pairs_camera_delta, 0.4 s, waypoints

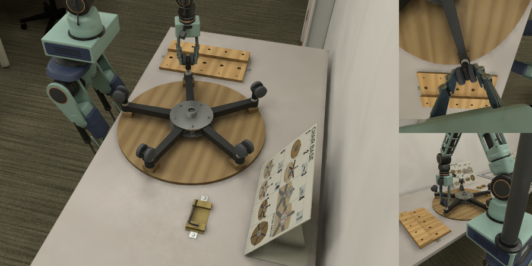R -47 -306 1732, 0 69 73, -100 5 -5, 47. Base. Camera 1116, 1 -71 -70

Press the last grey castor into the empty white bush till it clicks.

position x=+0 y=+12 z=+12 grip=-18 | base forward=+0 left=+0 turn_left=+0.0
